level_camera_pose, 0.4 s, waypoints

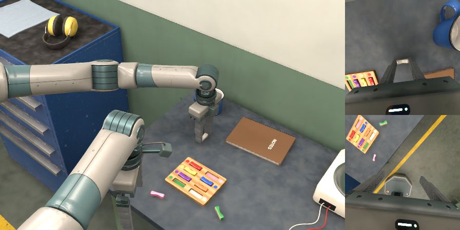R -106 818 576, 0 100 0, -10 0 -99, 128. L 102 1019 1019, 0 100 0, 65 0 76, 44. Camera 1889, -1 67 74, 100 1 0
R474705394500600500490500401128 L525755505500600500565500576044

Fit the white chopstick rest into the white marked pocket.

R473705394500600500490500401128 L525749503500600500565500576039
